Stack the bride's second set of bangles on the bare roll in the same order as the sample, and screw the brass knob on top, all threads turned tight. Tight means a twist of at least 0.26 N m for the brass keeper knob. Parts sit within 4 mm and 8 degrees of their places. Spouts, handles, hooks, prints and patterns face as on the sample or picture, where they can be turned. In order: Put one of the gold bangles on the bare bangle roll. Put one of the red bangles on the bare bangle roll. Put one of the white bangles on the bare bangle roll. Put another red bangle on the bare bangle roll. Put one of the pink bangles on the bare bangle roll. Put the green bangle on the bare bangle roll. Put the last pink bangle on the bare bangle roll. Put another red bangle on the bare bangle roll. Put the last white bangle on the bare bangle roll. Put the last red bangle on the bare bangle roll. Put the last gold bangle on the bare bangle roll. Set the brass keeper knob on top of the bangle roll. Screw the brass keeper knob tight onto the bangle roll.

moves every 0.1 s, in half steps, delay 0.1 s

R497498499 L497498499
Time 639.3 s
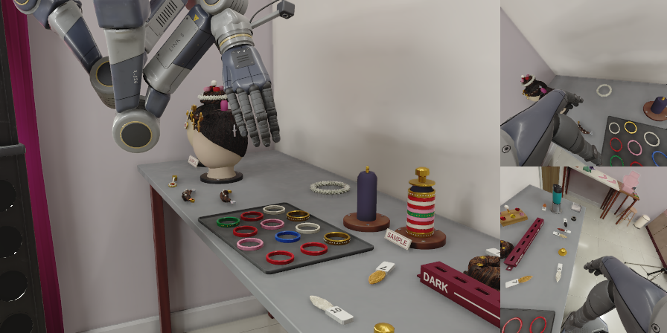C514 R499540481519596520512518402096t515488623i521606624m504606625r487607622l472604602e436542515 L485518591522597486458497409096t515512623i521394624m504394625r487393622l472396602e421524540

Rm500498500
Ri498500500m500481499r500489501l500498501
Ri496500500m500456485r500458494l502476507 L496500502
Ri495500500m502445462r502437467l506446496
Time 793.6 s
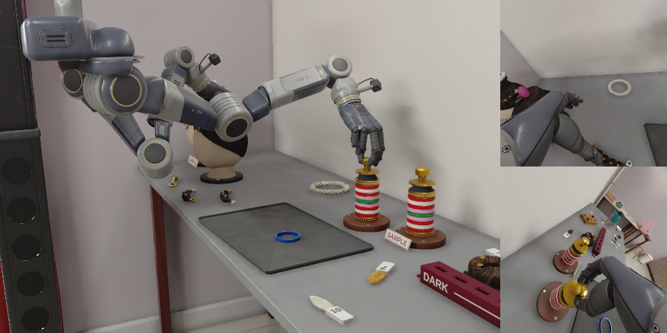C514 R563576567501600500541500409024t514525625i524565625m506564626r490543556l478542551e480547569 L479562643527594479439500420096t515512623i521394624m504394625r487393622l472396602e430577594

R498498501498480501500t500497500i500504500m500503500
R497498499498468501500t501492500i500510500m500512499r500500503l500499503
R497498499501442502500t501485500i500517500m500519499r500499504
R497500499501414502500t501485500i500517500m500519500r500498507l501498506
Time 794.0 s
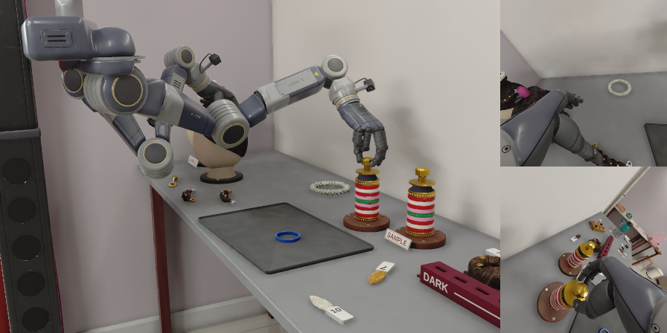C514 R564576567500600500558500418039t514519625i524573625m506573625r490542557l478541552e477552570 L479562643527594479439500420096t515512623i521394624m504394625r487393622l472396602e430577594

R497500499500400500500m500511500l500499504
R497498499499396498500i500505500r500500503l500500503
R497496499499396498500r500500502l500500502
R499498498500396500500r500500502
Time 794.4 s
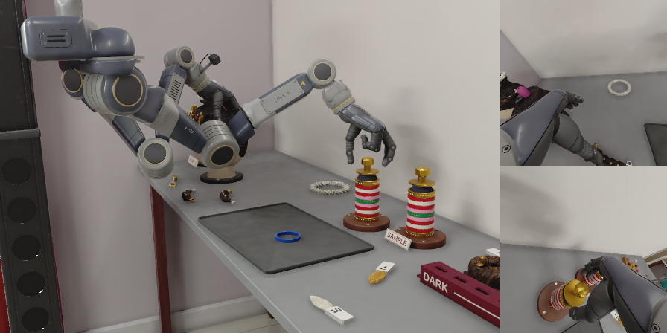C514 R564576568500600500598500479066t515506625i524587625m506587625r490541563l478540557e471564568 L479562643527594479439500420096t515512623i521394624m504394625r487393622l472396602e430577594

R497498499500396500500e527492474
R497500499500396500500r500500502l501500501
R498498501500396500500
R498498501500398500500
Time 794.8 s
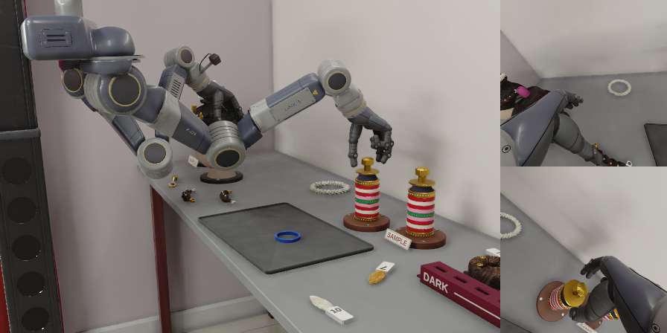C514 R564576568500600500585500553067t515506625i524587626m506587625r490541566l479540559e476563562 L479562643527594479439500420096t515512623i521394624m504394625r487393622l472396602e430577594

R496504500503418501500
R496514500503444501500
R496520500500460500500l500499501
R496520500500464500500r500499500
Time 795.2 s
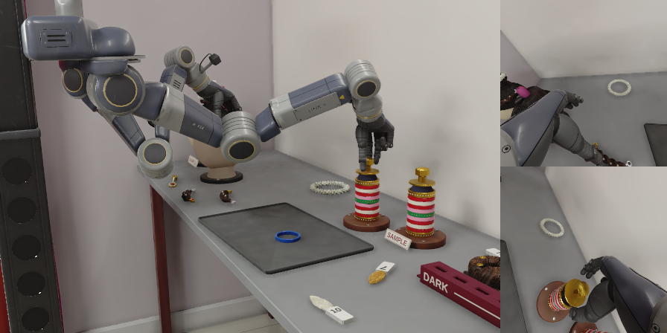C514 R564578568500600500545500590067t515506625i524587625m506587625r490541566l479540559e485557553 L479562643527594479439500420096t515512623i521394624m504394625r487393622l472396602e430577594

R497520499500464500500
R497518499500462500500t500502500i500498500m500497500
R496514500500462500500t500504500i500495500m500495500
R496508502500466500500m500495500
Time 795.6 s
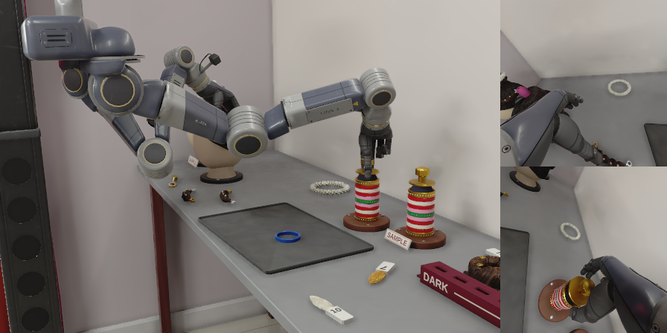C514 R563582568500600500518500598064t515507625i524586625m506586625r490540566l479539560e489553548 L479562643527594479439500420096t515512623i521394624m504394625r487393622l472396602e430577594

R498504501500478500500t500504500i500495500m500495500
R498500501500494500500t500504500i500495500m500495500
Rt500504500i500495500m500495500
Rt500504500i500495500m500495500
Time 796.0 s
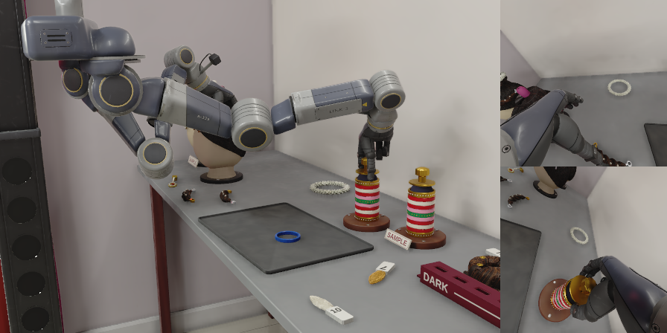C514 R564584568499600500505500600053t515512625i524579626m506579625r490540566l479539560e492549544 L479562643527594479439500420096t515512623i521394624m504394625r487393622l472396602e430577594

Rt500504500i500495500m500495500
Rt500504500i500495500m500495500
Rt500499500i500494500m500495500
Rt500503500i500498500m500499500
R496496500t501513498i499495499m500496498r500501498l500501498
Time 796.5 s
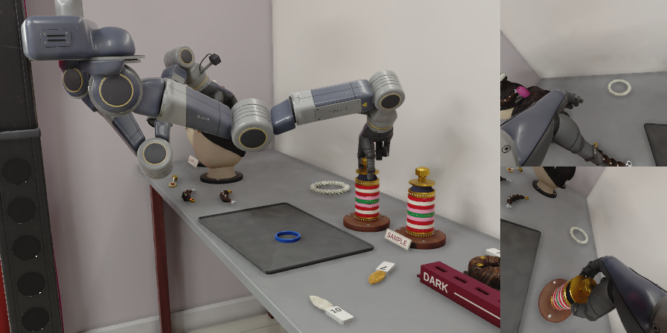C514 R564584568499600500505500600045t515513625i524574626m506573626r490540566l479539560e492549544 L479562643527594479439500420096t515512623i521394624m504394625r487393622l472396602e430577594

R496496500t502523496i499492498m500493497r500500497l501500497
Rt502524495i499489497m500490496r500500497l501500497
Rt503524495i499487497m500489497r500500497l501501497
Rr500500497l501500497
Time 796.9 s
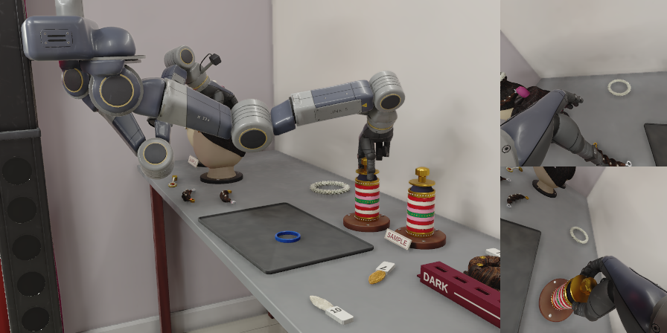C514 R564584568499600500506500600040t514517624i524573625m506572624r490540563l479539557e492549544 L479562643527594479439500420096t515512623i521394624m504394625r487393622l472396602e430577594

Rr500500497l500500498
R495492503500504500500r500500497l500500498
R495492503500516500500
R496492502499530498500t503524495r500501497l500501498e482524526
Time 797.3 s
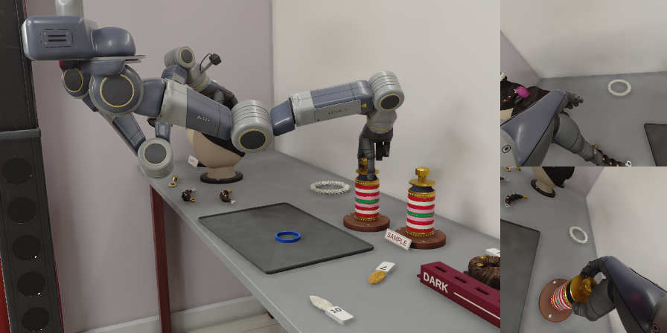C514 R564584568499600500508500600040t514517624i524572625m507572625r490540560l479539554e492550545 L479562643527594479439500420096t515512623i521394624m504394625r487393622l472396602e430577594

R496492502499546498500e472536536
R496492502500558500500e466542537
R496492502500564500500t504524495r499501499l500501499e463540536
R496492502500564500500
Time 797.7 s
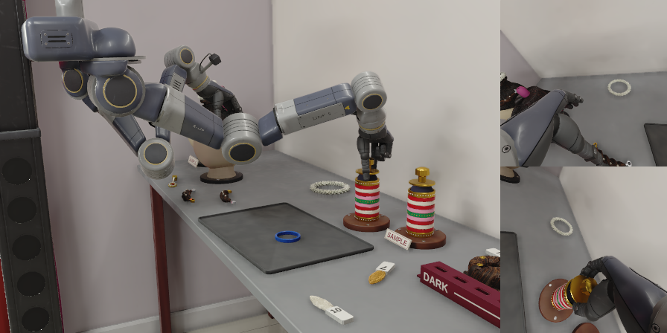C514 R564584568500600500542500591040t513517624i525572625m507572625r490541557l479540552e486558551 L479562643527594479439500420096t515512623i521394624m504394625r487393622l472396602e430577594

R496492502499564498500
R499492503499564498500t506524495i498488498m499489497r500501499l500501499
R499492503500564500500
R497492504500564500500
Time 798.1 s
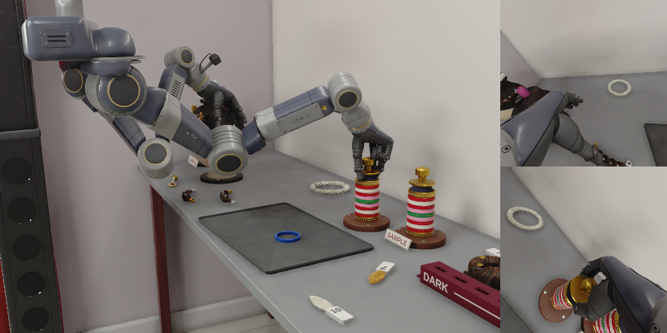C514 R564584567500600501579500561040t514517624i524572625m506571625r490542556l478542551e478565558 L479562643527594479439500420096t515512623i521394624m504394625r487393622l472396602e430577594

R497492504499564498500
R497492504499564498500e474504528
R499492503498564501500
R499492503498564501500
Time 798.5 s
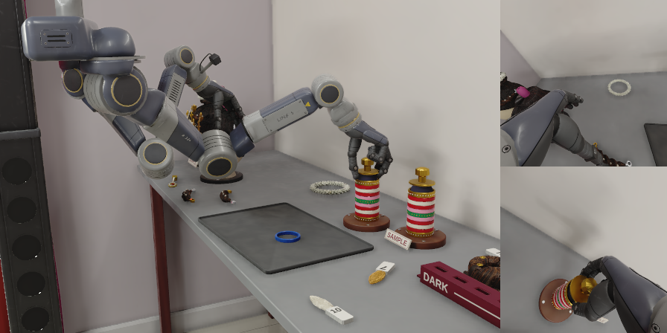C514 R564584567500600501598500519040t514517624i524572625m506571625r490542556l478542551e471569563 L479562643527594479439500420096t515512623i521394624m504394625r487393622l472396602e430577594

R498494501499564498500
R498494501499562498500
R499492503500564500500
R499492503498564501500
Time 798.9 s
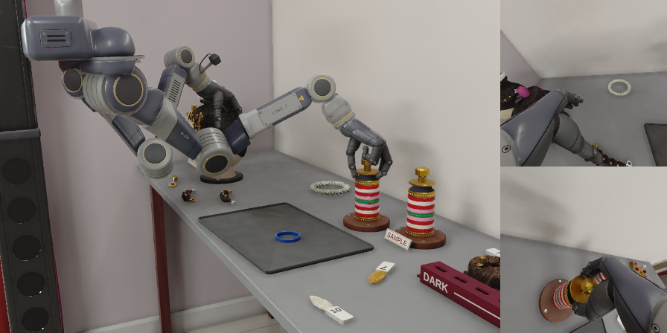C514 R563584567500600501596500473040t513517624i524572625m506571625r490542556l478542551e468568567 L479562643527594479439500420096t515512623i521394624m504394625r487393622l472396602e430577594

R498494501498564501500t508524495i498488497r500501500
R497494499500566500500
R499492498500566500500t511524495
R499492498500560500500
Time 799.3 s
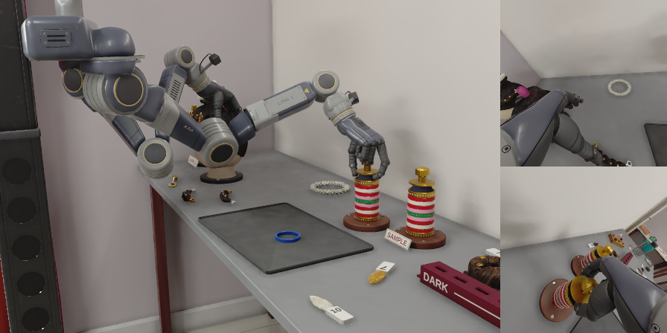C514 R563584567500600500574500433040t509517624i525572625m506572625r490543556l478542551e471562569 L479562643527594479439500420096t515512623i521394624m504394625r487393622l472396602e430577594

R499492498499544498500t516524495i497487497
R498498501500496500500t520524495
Rt522525495
hold
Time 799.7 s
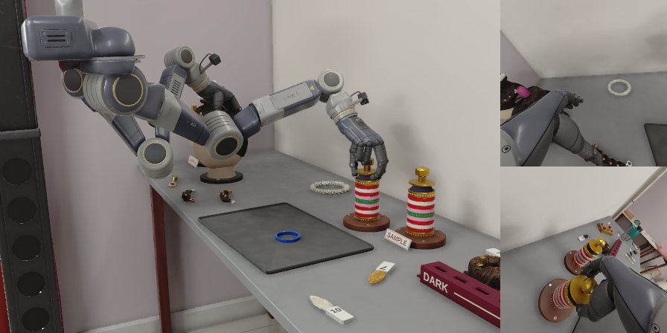C514 R563584567500600500565500424040t508517624i525573625m506571625r490543556l478542551e473558569 L479562643527594479439500420096t515512623i521394624m504394625r487393622l472396602e430577594

hold
hold
R502494504502516499500
R504492503502528499500t520530492i496483496m499488496
R504492503502534499500t521531492m499487496
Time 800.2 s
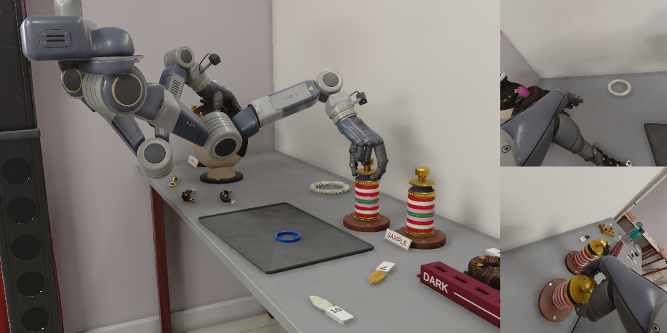C514 R563584567500600500563500422040t508517624i525573625m506572625r490543556l478542551e473558569 L479562643527594479439500420096t515512623i521394624m504394625r487393622l472396602e430577594

R501492502500534500500
R495490498500522500500t505528492m501486495
Rt503527493m501485495
Rt492519496i497485496m501484495
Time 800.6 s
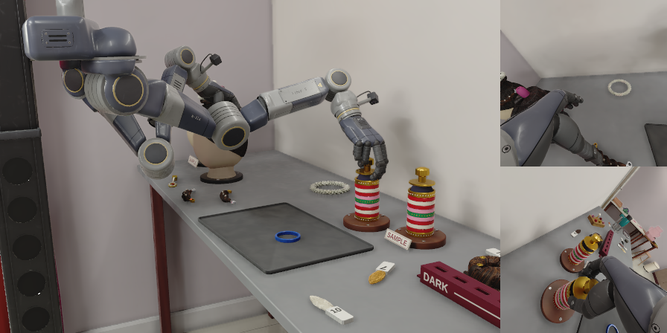C514 R565584568501600500547499412031t530525623i524570625m505572625r490543556l478542551e477552569 L479562643527594479440500420096t515512623i521394624m504394625r487393622l472396602e430577594

Rt489518496i498486496
R490490499500504500500t488518495
R488492500500514500500t487519494
R487492498500526500500t486520494
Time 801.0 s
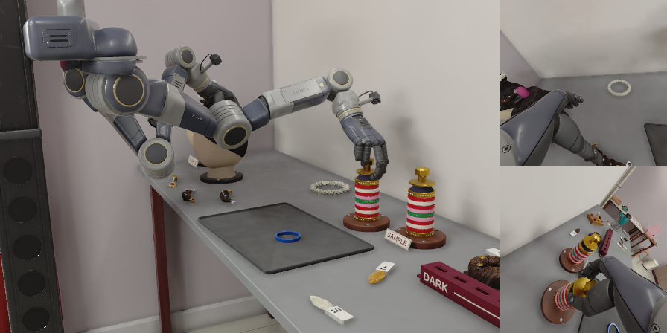C514 R565584568500600500545500411031t530524623i524569625m505571625r490543556l478542551e478551569 L479562643527594479439500420096t515512623i521394624m504394625r487393622l472396602e430577594

R487492498500530500500t486520494
R486492499501530502500t492523493i498489497m500487495
R483492498501520502500
R483492498500508500500
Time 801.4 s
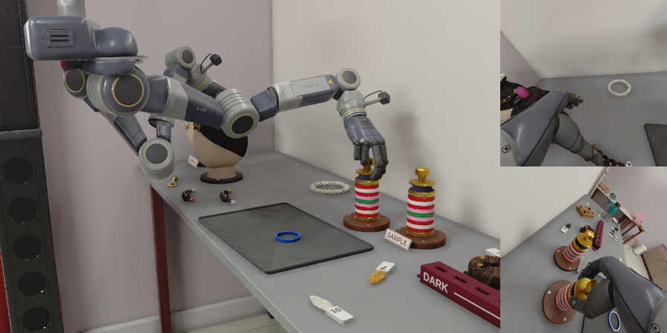C514 R566584568500600500527500404032t523522624i525568625m506572625r490543556l478542551e483543566 L479562643527594479439500420096t515512623i521394624m504394625r487393622l472396602e430577594

hold
hold
R483492498500516500500
R480492497500528500500
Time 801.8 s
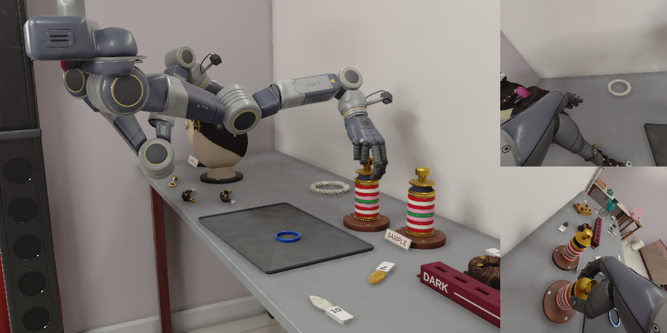C514 R566584568500600501525501403033t523522624i525568625m506572625r490544556l478542551e484542566 L479562643527594479439500420096t515512623i521394624m504394625r487393622l472396602e430577594

R480492497498522501500
R478492498
hold
hold
